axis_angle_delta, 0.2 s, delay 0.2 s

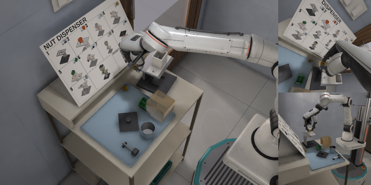R 656 235 219, -1 -13 -99, 99 -14 1, 7, tips 21 47 176, 22 86 178, 10 63 90, -14 60 80, -31 59 72. Camera 114 838 1138, 38 -45 -81, -76 -65 0

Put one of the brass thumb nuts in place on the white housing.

position: -2.1 -4.0 0.9; rotation: 0.03 -0.02 1.00 16.5; gripper: 0.0; thumb: 0.1 1.0 -0.2; index: 0.1 -0.9 -0.3; middle: 0.0 0.0 0.0; ring: 0.0 0.0 0.0; little: 0.1 0.0 0.1
